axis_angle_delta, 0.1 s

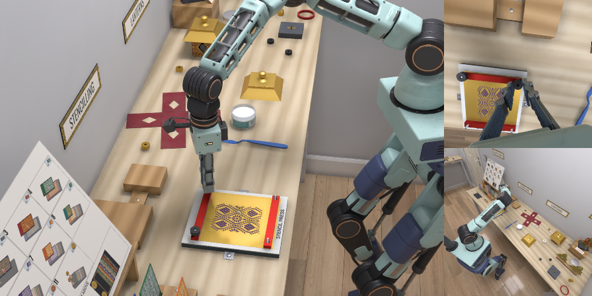R 595 92 62, 0 0 -100, 4 -100 0, 23. Base. Camera 739 1319 1157, -11 -77 -63, -99 17 -3

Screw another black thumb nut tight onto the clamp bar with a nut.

position: 0.0 0.0 -0.5; gripper: 1.6
base: 0.0 0.0 0.0
